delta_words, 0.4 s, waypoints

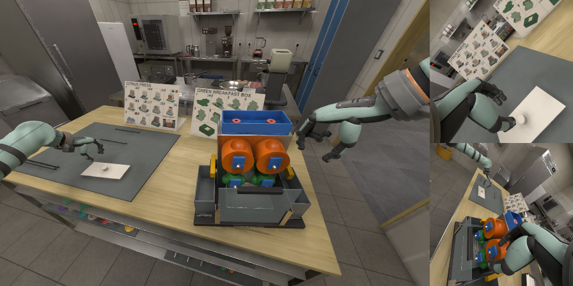R 190 184 205, 0 100 0, -68 0 73, 19, tips 13 17 104, 13 62 105, 5 37 62. L -514 425 448, 0 100 0, -16 0 -99, 34, tips 13 -16 104, 20 -62 105, 5 -62 105. Base. Camera 553, 0 63 78, 100 0 0

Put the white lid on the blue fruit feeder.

R right 0 tipaway 0 open 1t500500500i500501499m500500500 L left 14 down 57 away 11 ccw 2 open 1t500500500i500499500m500500500 B500500500
